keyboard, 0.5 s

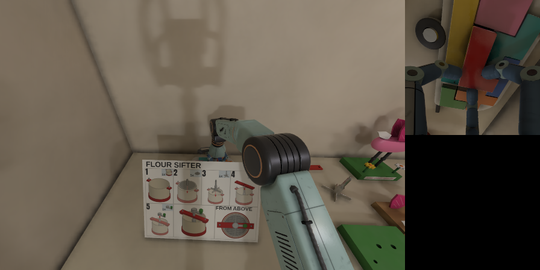R 72 594 529, -1 100 0, 26 0 97, 32, tips 0 -25 132, 21 11 133, -20 11 132. Base. Camera 628, 0 60 80, 100 0 0

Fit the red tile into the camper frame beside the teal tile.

> a1 f8 w1 x15
